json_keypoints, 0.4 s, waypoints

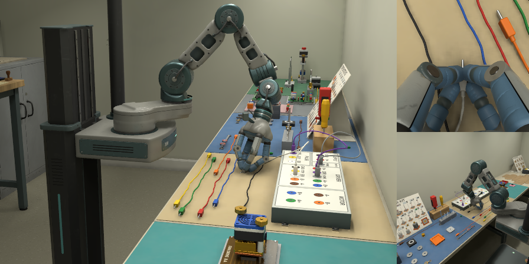R 436 -2 23, -23 -48 -85, -38 85 -37, 8, tips 0 -8 158, 10 0 158, 0 18 156, -18 0 156. Base. Camera 618 -1551 525, -21 95 -24, 98 22 1
{"arm": {"points": [462.9, 55.1, 125.0, 440.9, -14.1, 28.4, 430.3, 9.5, 18.0], "thumb": [0.0, -8.4, 158.1], "index": [10.3, 0.0, 158.5], "middle": [0.0, 18.4, 156.2], "ring": [-18.3, 0.0, 156.2]}, "base": [0.0, 0.0, 0.000]}

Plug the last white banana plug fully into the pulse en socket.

{"arm": {"points": [462.7, 54.8, 124.0, 439.6, -10.9, 25.7, 432.0, 6.0, 18.3], "thumb": [0.0, 10.7, 144.7], "index": [-17.9, 0.0, 137.6], "middle": [0.0, -6.4, 141.6], "ring": [5.8, 0.0, 141.5]}}
